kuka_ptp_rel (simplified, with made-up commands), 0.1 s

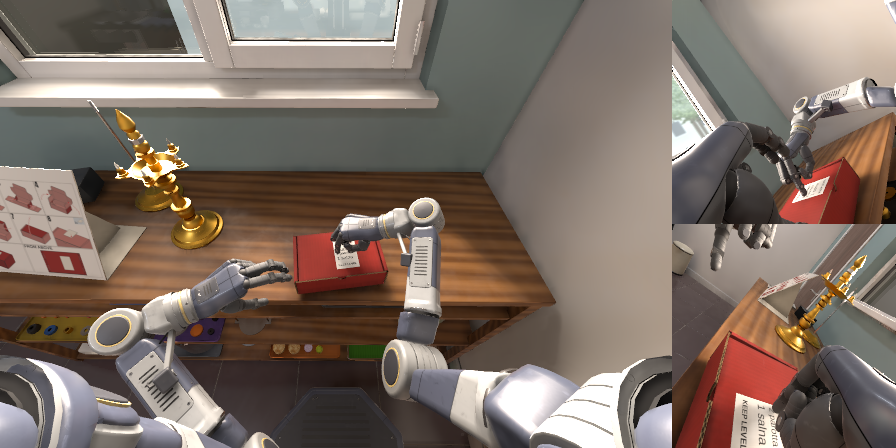R joints -28 29 37 83 45 -101 -78, 478 -10 83, 5 40 -91, 12 91 41, 0, tips 21 44 80, 17 51 125, 6 43 74, -10 40 66, -22 39 60. L joints 76 -15 -30 121 83 -110 -73, 329 127 166, 36 -65 -67, -33 58 -74, 72, tips 15 -3 125, 24 -90 126, 6 -91 125, -10 -40 66, -21 -39 59. Torso joints 595. Base. Head 0 50. Camera 109 0 632, 64 0 -77, 0 -100 0

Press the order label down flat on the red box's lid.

R: PTP_REL {A1 1.22, A2 2.17, A3 -0.65, A4 -3.03, A5 -1.01, A6 0.45, A7 -0.84}
R: SET_index({index_x -0.3, index_y 1.5, index_z 0.5})
